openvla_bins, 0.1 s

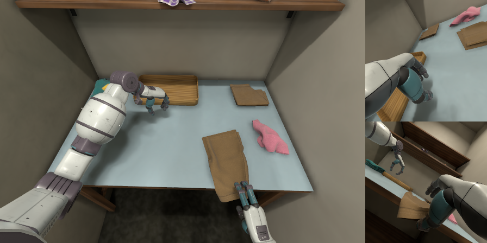R 225 303 650, -8 -23 97, -8 -97 -23, 90, tips 21 3 153, 30 113 155, 6 113 154. L -125 -61 856, 0 63 77, -79 48 -39, 45, tips 21 -26 153, 30 -91 155, 6 -91 155. Base. Camera 1528, 0 -63 -78

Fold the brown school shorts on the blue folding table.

128 130 132 133 129 128 193 128 128 128 128 128 128 128 128 128 128 128 128 128 128 128 96 128 128 128 128 128 128 128 128 128 128 128 128
